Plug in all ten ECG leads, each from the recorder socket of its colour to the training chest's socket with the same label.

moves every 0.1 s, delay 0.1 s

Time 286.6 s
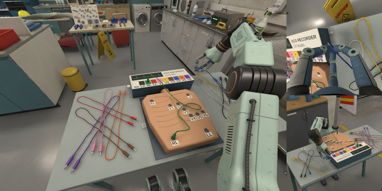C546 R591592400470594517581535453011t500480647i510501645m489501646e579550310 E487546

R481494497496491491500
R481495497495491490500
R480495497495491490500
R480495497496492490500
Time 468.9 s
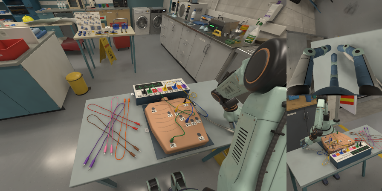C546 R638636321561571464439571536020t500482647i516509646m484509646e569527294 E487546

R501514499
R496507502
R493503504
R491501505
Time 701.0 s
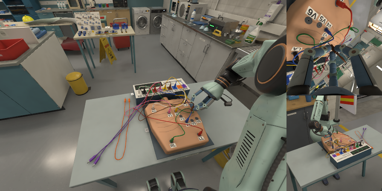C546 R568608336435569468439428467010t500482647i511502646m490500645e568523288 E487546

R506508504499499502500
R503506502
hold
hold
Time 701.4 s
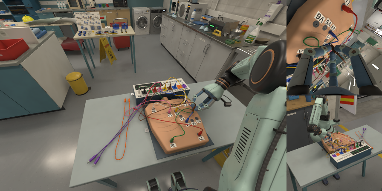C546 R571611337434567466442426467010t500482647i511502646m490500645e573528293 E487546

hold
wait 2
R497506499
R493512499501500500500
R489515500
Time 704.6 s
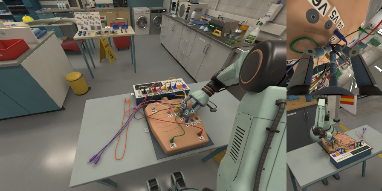C546 R559623338435569468440428466010t500483646i511504646m490501645e569529296 E487546

R500505500
hold
hold
hold
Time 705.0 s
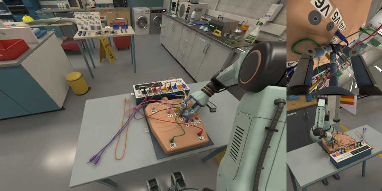C546 R559624338435569468440428466010t500483646i511504646m490502645e569529296 E487546

hold
Ri483492488m518495488
Ri482492487m519495487
Rm518495488
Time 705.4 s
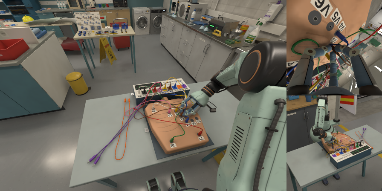C546 R559624338435569468440428466009t500483646i511503646m490500644e569529296 E487546

Ri482494489m517497490
hold
Rm517498491
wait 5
R498503499
hold
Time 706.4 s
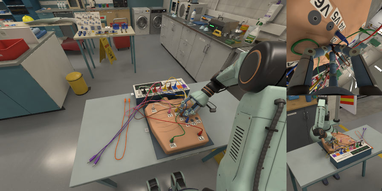C546 R559625338435569468440428466009t500483646i511502645m490499644e569529296 E487546

hold
R500503500
hold
hold
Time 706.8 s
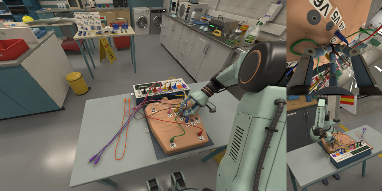C546 R559625338435569468440428466009t500483646i511502645m490500644e569529296 E487546

hold
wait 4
Rt500497500i508509502m490510503
R499503499501500498500t500496501i509510502m488512504
R498501499503500494500t500496501i510510502m488513504
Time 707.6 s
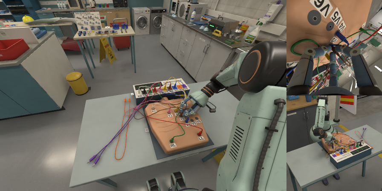C546 R559625338435569468440428466013t500483646i512505645m487504645e569529296 E487546

R497497499505500490500t500494502i510509503m492510503
R496496499507500486500i509508502m495508501
R496495498508500484500t500495501i507507502
R496495498508500483500t500498500i504504501m499501499
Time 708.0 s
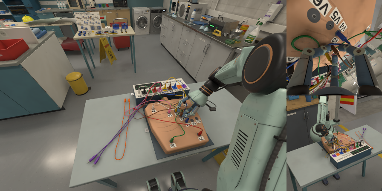C546 R558624338447581475429442460028t500480646i518510646m480514647e564524290 E487546

R495495498508500482500t500506498i494497498m508493497
R495495498508500482500t500515494i483489492m518486491
R496495498508500482500t500522489i474484483m527482483
R497495498508500483500t500519490i477486484m523486484
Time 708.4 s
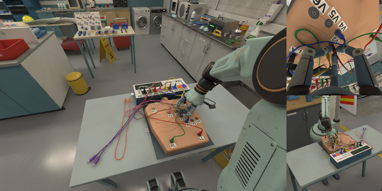C546 R557623337470594485417467455007t500488643i510506642m490506642e557517278 E487546

R497496499508500484500t500490505i510506506m491505506
R497496499508500485500t500488505i513508507m488507507
R497496499506500487500t500486504i514509507m487508506
R498498499504501491500t500495501i506504502m495504502
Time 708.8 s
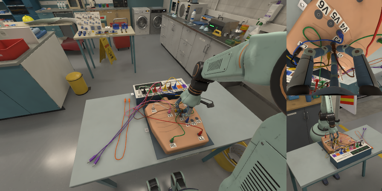C546 R557621337493600497412492452022t500480647i516509646m484509647e552513267 E487546

R499499499503501495500t500501499i499500499m501500499
R500499500502500497500t500504499i497498499
hold
hold
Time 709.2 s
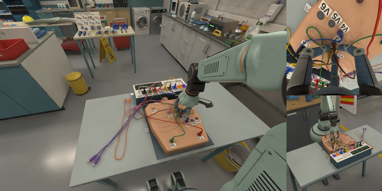C546 R556620337500600501412501453026t500480647i518511647m482511647e551511264 E487546

hold
R499500501499500501500t500505500i495497500m504497500
R498500501
Rt500505500i495497500m504497500
Rt500505500i495497500m505497500
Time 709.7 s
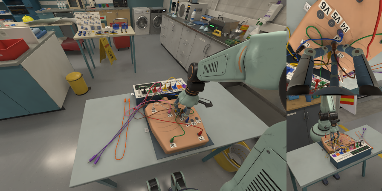C546 R556621337500600500412500453018t500484647i515508647m485509647e551512264 E487546

Rt500505500i495497500m505498500
Rt500505500i495497500m505497500
R501500500t500500499i498499499m505497500
R502500500t500499500i499499499m505497500
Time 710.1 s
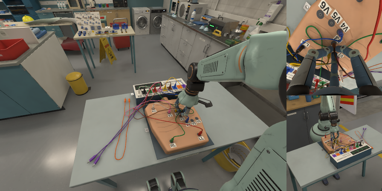C546 R556620337500600500412500453007t500489647i510506648m490506647e551512264 E487546

R503501501t500501499i498498498m501499499
R503501501t500507497i490494495m507496495
Rt500508497
R501502500i492495496
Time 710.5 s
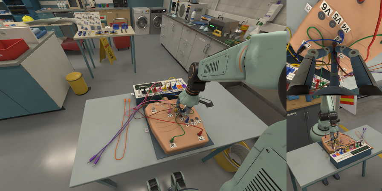C546 R557620338499600500412499453004t500489646i509505647m493504647e551512264 E487546

R500504500i492495496
R499508500
R499511500
R500513500
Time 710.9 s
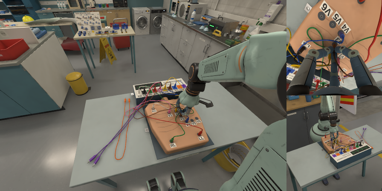C546 R557621338499600500412500453002t500490647i508505646m493504646e551512265 E487546

R500512500
R500512500
R501512501499500500500
hold
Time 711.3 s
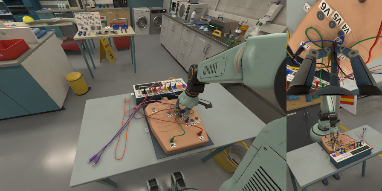C546 R557623338500600500412500453002t500491646i507506646m493504646e551512266 E487546

hold
R500507500
R499503500
R499500500
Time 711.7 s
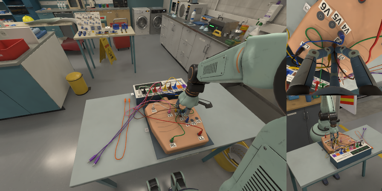C546 R557622338499600500412499453003t500491646i507506646m492504646e551512266 E487546

R499498500
hold
R500499501t500507497i491494495m508496496
Rt500508496i490493494m509495495
Rt500509496i489492493m510494494
Rt500509495i487492492m511494493
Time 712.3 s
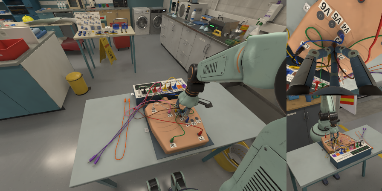C546 R557622338500600499412499453002t500491647i508505647m493504646e551512265 E487546

R500499500t500510494i486491491m512493492
Rt500511494i485490490m513493491
R500498500t500512494i484490490m514492491
Rt500512493i483489488m515491490
Rt500513493m516491490
Rt500514492i482488487m517490488
Rt500515491i481488486m518490487
Rt500513493i483489488m515491489
Rt500504496i493495494m505497495
Rt500494500i505502499m494504500
Rt500490500i510504500m490506501
Rt500490501i510505500m489507501
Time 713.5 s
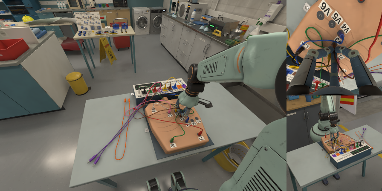C546 R557622337500600499412499453004t500489646i508506646m492504645e551512265 E487546

Rt500494501m493504501
Rt500499500i503502500
hold
R500500500i499500500
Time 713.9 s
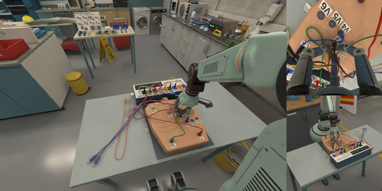C546 R557621338500600499412499453024t500480646i517510646m483510646e551512265 E487546

hold
R500498500
R500496500
R500495500
R500496500
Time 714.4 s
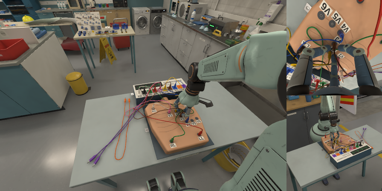C546 R557620338500600499412499453023t500481646i517510646m483510646e551512265 E487546

R500497500
hold
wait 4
R500501500
hold
